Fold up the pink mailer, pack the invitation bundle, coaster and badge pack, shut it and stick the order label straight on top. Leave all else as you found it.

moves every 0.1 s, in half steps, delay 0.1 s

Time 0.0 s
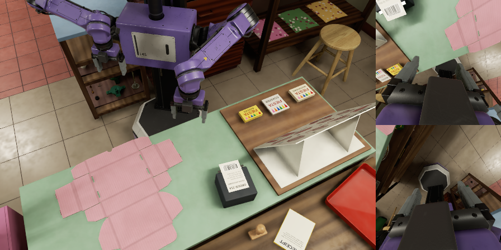C555 R419712465500600500402500520094e352661516 L498708401500600500402500520094e546656470

hold
B501500497
B504500489
B509500477
B514500465
R496502499 L494502497 B518499455
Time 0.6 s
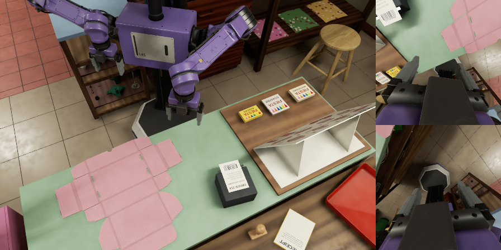C555 R416712465500600500403500524094e351661518 L492708398500600500403500524094e544656466

B522499446
B525499438
B528498431
L497500500 B530498424
R497500500 B532498421
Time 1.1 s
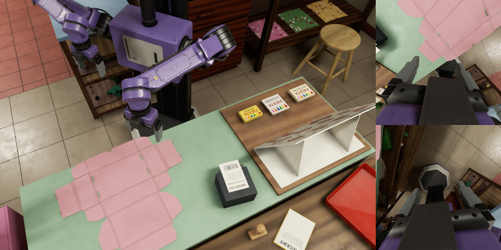C555 R396712466500600500411500545094e345661530 L456708383500600500411500545094e523656440

B533498420
B533497418
B532497419
L499498501 B531497423
B529498429
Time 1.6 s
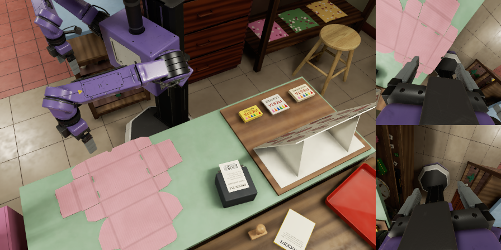C555 R371713473500600500428500569094e341661550 L404709377500600500428500569094e485656412

B527498434
B524498440
L503500500 B521499448
B517499459
B513499469
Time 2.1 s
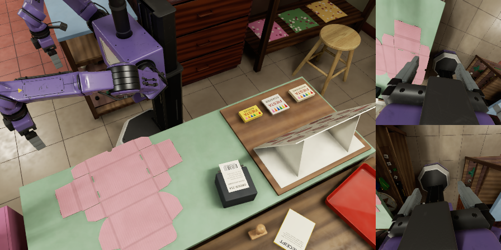C555 R354713484500600500444500583094e342661566 L365708382500600500445500583094e450656398

L504498499 B508499479
L504498499
R504498499 B501499501
R504498499 B500499510
B500499519
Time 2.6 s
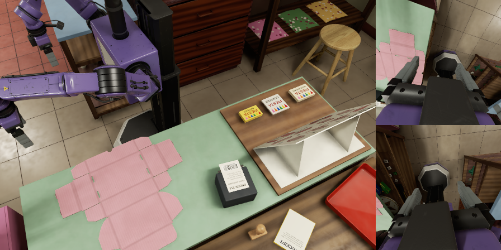C555 R351712486500600500448500586094e343661570 L357708384500600500448500586094e440656396

B500499529
R500500497 L503500497 B500499537
L504500499 B500499545
B500499551
B500499558
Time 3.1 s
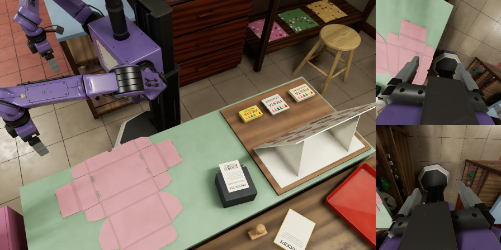C555 R354712475500600500438500578094e337661558 L373708375500600500438500578094e452656396

B500499564
L501500499 B500499570
B501499574
R501500499 B501499579
B501499582
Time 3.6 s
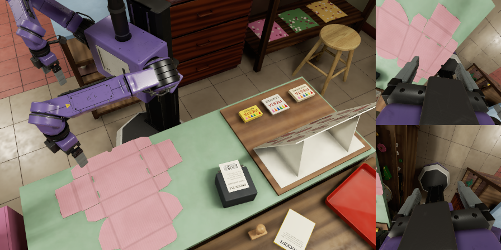C555 R363712455500600500421500561094e327661533 L407708363500600500421500561094e477656403

L501500501 B500499585
B500499585
B501499586
B501499585
B501499585
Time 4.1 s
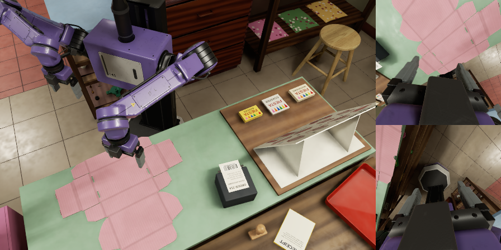C555 R382712434500600500406500533094e323661497 L452708360500600500406500534094e506656419

B501499582
B501499579
B501499575
B501499570
B501499564
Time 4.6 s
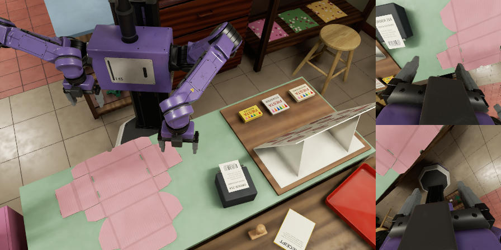C555 R405713421500600500400500505094e330661464 L493708370500600500400500505094e528656443

R499500501 B501499559
B501499552
L499498499 B501499545
B501499537
B501499529
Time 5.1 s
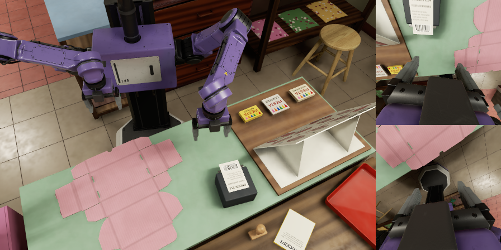C555 R421713416500600500401500486094e340661442 L518708383500600500401500486094e539656463

R497500500 L497500500 B500499520
L497500500 B500499512
L497500500
hold
hold
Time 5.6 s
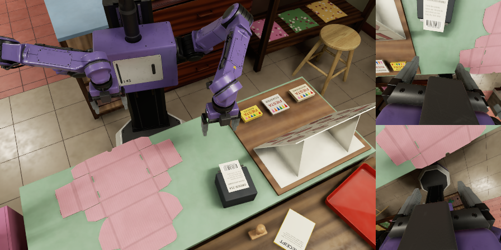C555 R426712415500600500402500480094e345661436 L524708387500600500402500480094e541656469

hold
hold
B500500500
Le516514496
Le535532490
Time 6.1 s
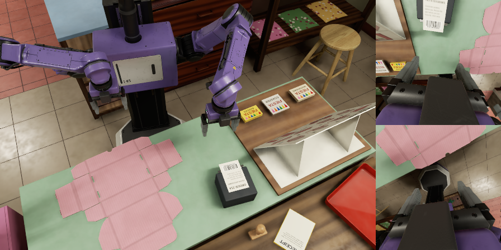C555 R426713415500600500402500480094e344661436 L524708387500600500402500481094e541656469

Le548550483
Le551558481
Le547560479
L500500500e541560476
Le536560476
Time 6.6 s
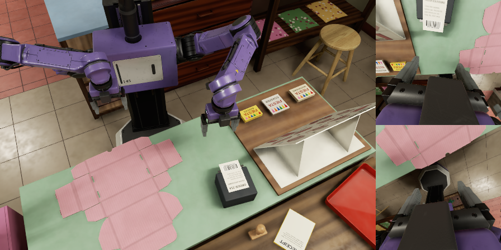C555 R426712415500600500402500480094e344661436 L523708387500600500402500481094e549665466

Le530560476
Le526560475
Le517548477
hold
hold
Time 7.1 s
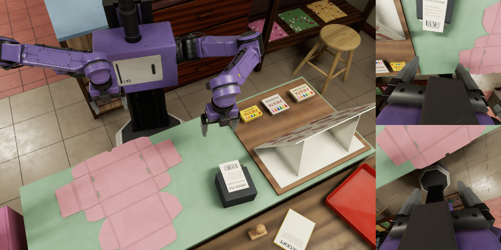C555 R426712415500600500402500480094e344661436 L524708387500600500402500481094e555677461

hold
hold
R489506457500496500500 L476510493500496500500
R477514414499494501500 L453520484501494499500
R464520378499490501500e497536463 L434530476501490499500e472500463
R460522365499490501460e500538460 L427532471501490499460e468502459
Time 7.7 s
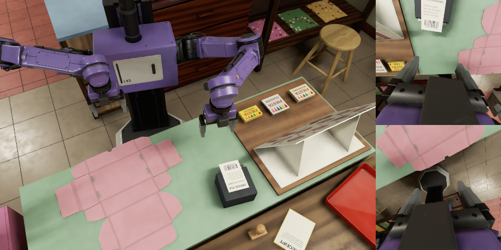C555 R424713410500600500402500479094e344662435 L521709386500600500402500479094e554678459

R460522365499488501460e506538458 L425532473501488499460e465504459
R461520367499490501460e510536459 L427530474500490500460
R461520367497488503460e517534458 L428532475500490500460
R460522365497490503461e523532458 L427532474499490499460
R461522364497488503500e530532456 L425532473500488497487
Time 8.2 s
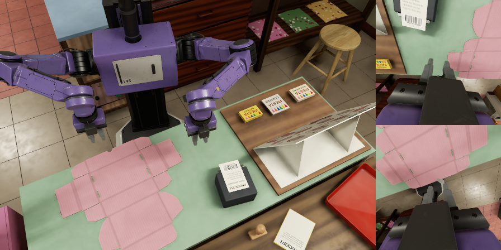C555 R416717383499600500404499471013e345670426 L506716381502600501404502472014e547678451

R461522364499490501500e536532456 L427532474500488497500
R461520364497488503500e543532455 L428532475501488499500
R461520367497490503500e550534454 L431536475500490500500
R461520367497488503500 L438546477500490500500
R461524367497490503500 L446556480499490499500
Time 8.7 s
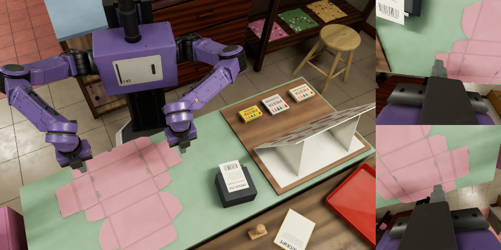C555 R408722355497600500407497464000e353676417 L490723375503600502407504464000e537679442

R466540374496488501500 L462568487500490500500
R470560389496488501500 L477576491500490500500
R479590422496488501500 L489580497501488499500e500534486
R489610455497490503500 L496580499500488497500e504536487
R496600479499492501500 L497564500
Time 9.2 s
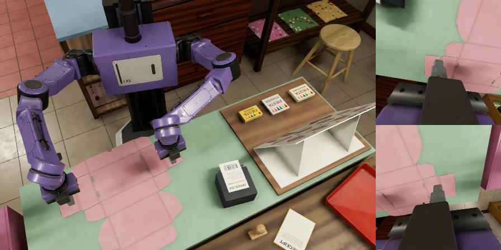C555 R401732331496600499410496457000e368686407 L483737373504600502410505457000e532683438

R499574493499494501500 L499544501500494500500
R501538499
R501516501 L501510501
hold
hold
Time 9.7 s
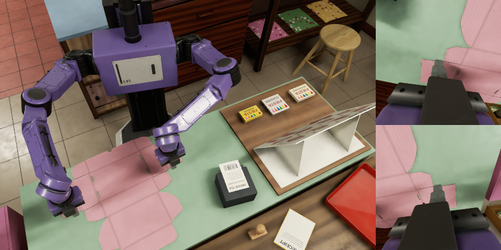C555 R400746328495600498412495453000e367692406 L482746373504600503412505453000e533688436

hold
hold
R501524499e496516499 L499524499
R503550497e496526496 L499550496
R503574497e494536494 L497572494
R501576496 L499574493
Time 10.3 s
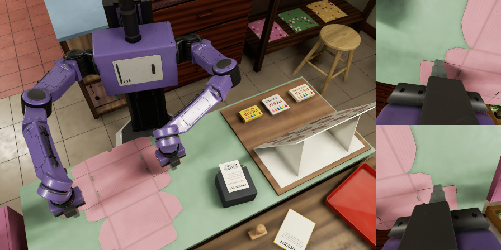C555 R400749328495600498412495453000e367694405 L482749372504600503412505453000e533689436

R501560499 L500560497499502499500
R500538500 L500538500
R501518501 L500518503
hold
hold
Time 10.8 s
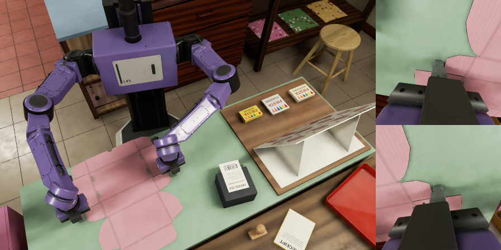C555 R400760328495600498412495453000e366699404 L482760372505600503412505454000e532694434

hold
R500504500 L500504500
R500506500 L500506500
R500508500
R500508500500500500500
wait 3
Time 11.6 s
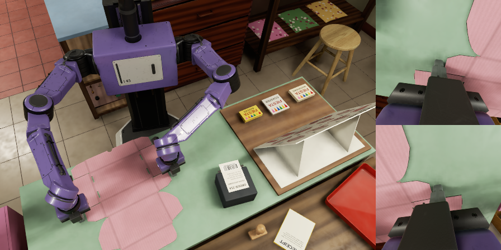C555 R400761328495600497412495453000e366699404 L482761372505600502412505453000e533694434

R504504501500492500500 L496504496500508500500
R510502504500486500500 L490502493500514500500
R516502507500486500500 L486502489e489514491
R517502509499490499500 L483502489499508499500e487510493
R514498506489496491500 L487498493486504494500e500498500
R508492503476498481500 L493492496472502488500e513482510
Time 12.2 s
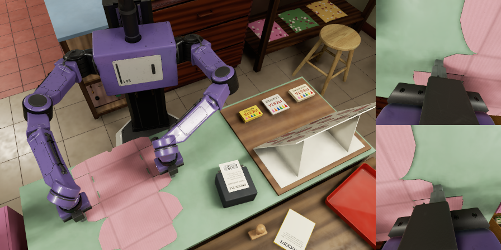C555 R402761329495600497415494447000e366698405 L481761371505600502409505459000e531695433

R508488503466498474500 L493488496460502486500
R508484503461500471500 L493484496456500484500
R513478507462510473500 L490478496458488483500
R517474509469522477500e436498532 L489478497463478486500
R520468511490520487500e480492511 L493488499486478497500
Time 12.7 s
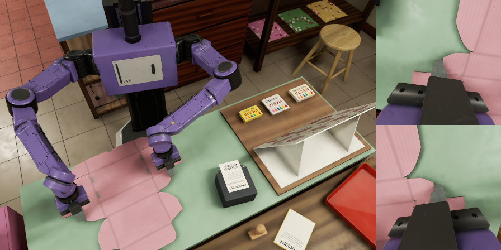C555 R402759329508596475414494450000e350696411 L480759370516596479410505457000e534690436

R525460514514512497500 L496500501510488510500
R538456519534502506500 L503512503528496520500e504526493
R551458526542496512500 L503516503537502523500e504538490
R562470534545492514500 L501516504538506524500
R566486539544490513500 L499512501537508523500
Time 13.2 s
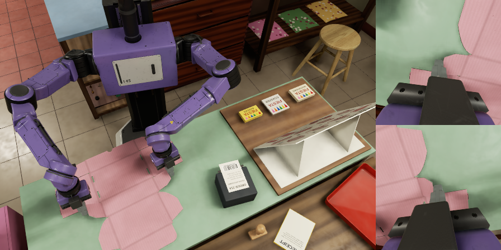C555 R407751331507598481410498457000e354693410 L480758371514598485414505449000e533690435

R566504536532492507500 L499508501525506517500
R563516533517496500500 L499504501514504509500
R556530531509498494500 L499500501
R551542529504500493500
R539550523504500493500
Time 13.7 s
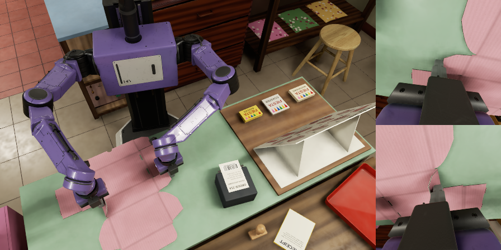C555 R420751338504600501412504453000e369692405 L480760371504600502412504453000e531695434

R531552517503500494500e501526493
R518538510
hold
hold
R503508500501500499500
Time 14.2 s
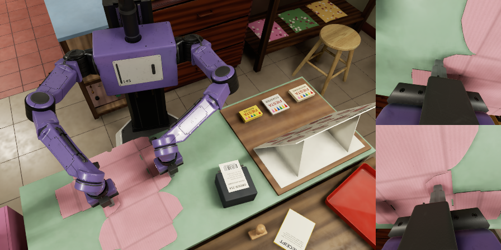C555 R426759342507600503412508453000e369696404 L480760371504600502412504453000e531695434

hold
R503508500
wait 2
L494500497
L493492496
L489480494500500503500
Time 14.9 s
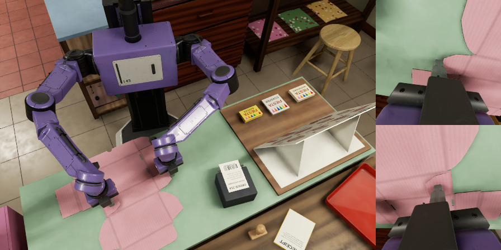C555 R426759342507600504412508453000e369696404 L480760371504600502412504453000e531695434

L485468490499500504500
L479460487
L469456483497500506500
L458454477497500506500e469490491
L446464471496500507500e459500484
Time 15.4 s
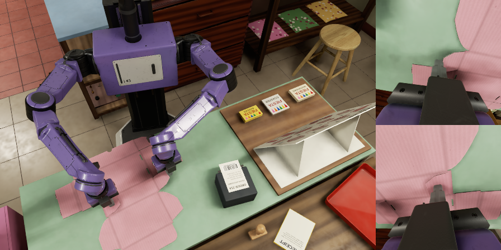C555 R426759342507600503412508453000e369696404 L478754370503600501412503453000e529692433

L437478467496502507500
L435498463496502507500
L438512463497500508500
L444528466497500508500
L446538469496500507500
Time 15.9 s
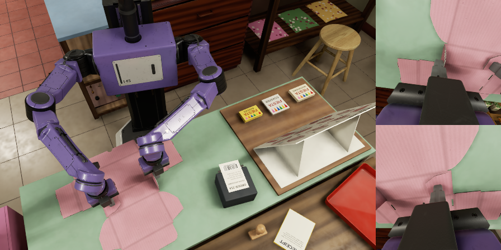C555 R426759342508600504412508453000e369696404 L466749363498600499412498453000e518692430

L455546471496500507500
L465550479496500507500e476534490
L477544486496500507500e492534491
L487528493e497518494
R497486497 L500490497499500501500e503498500
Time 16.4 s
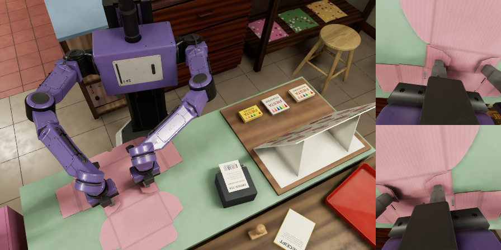C555 R426759342508600504412509453000e369696404 L457758359493600497412493453000e511699427

R489446494499500504500 L510442504500500497500e506472506
R470410493497500506500 L521408521503500494500
R446390500496500507500 L531394545503500494500
R422406512496500507500 L535412575504500493500
R399440526496500507500e415470533 L533442599504500493500e580442539
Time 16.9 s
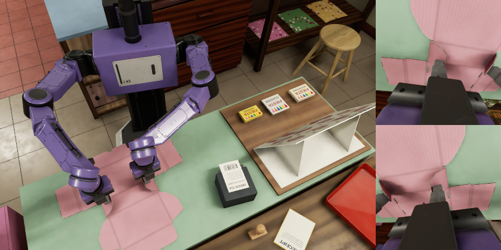C555 R422748341505600503412506453000e368691406 L459747361495600497412494453000e514693429

R385474540497500506500e392486542 L527474619506500492500e585454543
R382496554497500506500e381498550 L518496629e579464543
R386508570497500506500e381504559 L505510633504500493500e562468540
R393518580497500508500e385512566 L493518636506500492500e545472534
R398522587497500508500 L486522634507500493500e531474528
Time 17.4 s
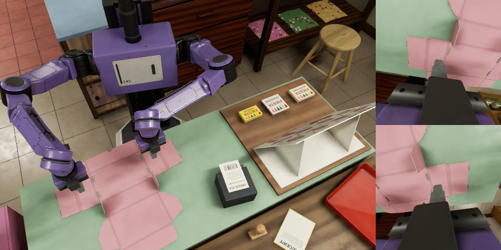C555 R400741349501600499412501453000e347687415 L464741384499600499412499453000e530683437

R399526588497500508500 L482524633507500493500e521476524
R412524579 L484522617506500494500e514478520
R433518560500500506500 L488518590e507484513
R459512538 L491510557503500497500e501490507
R481506518 L497506528
